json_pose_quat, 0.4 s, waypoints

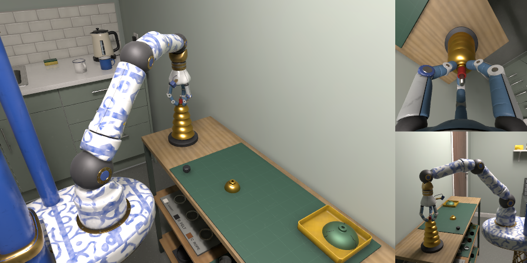R 530 285 192, 0 0 -100, -20 98 0, 22, tips 0 -18 146, 17 10 146, -17 9 146. Base. Camera -52 -680 706, 49 71 -51, 81 -58 -3
{"arm": {"position": [0.530, 0.285, 0.192], "rotation": [0.000, 0.099, -0.995, 0.000], "gripper": 0.022, "thumb": [0.000, -0.018, 0.146], "index": [0.017, 0.010, 0.146], "middle": [-0.017, 0.009, 0.146]}, "base": [0.000, 0.000, 0.000]}

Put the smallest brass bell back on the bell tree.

{"arm": {"position": [0.530, 0.285, 0.194], "gripper": 0.028, "thumb": [0.000, -0.022, 0.146], "index": [0.018, 0.010, 0.146], "middle": [-0.019, 0.011, 0.146]}}
